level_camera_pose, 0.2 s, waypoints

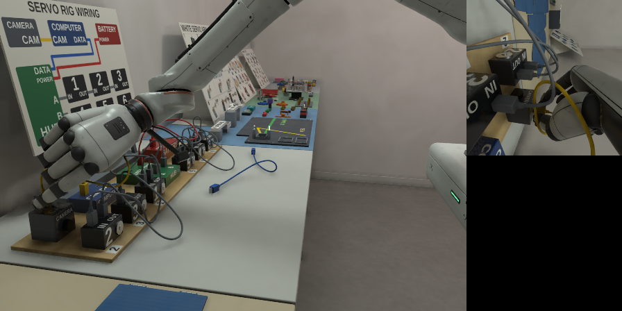R -324 262 670, -81 59 -3, -5 -12 -99, 0, tips 29 65 173, 31 96 180, 8 53 98, -14 52 85, -30 52 79. Base. Camera 344, 0 28 96, 100 -1 0
R419565418419559497495488401000t500500500i500500500m500500500r500500500l500500500 B500500500

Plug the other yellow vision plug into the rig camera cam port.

R419567418420559498495489401000t502511495i500484496r500499501l501500500
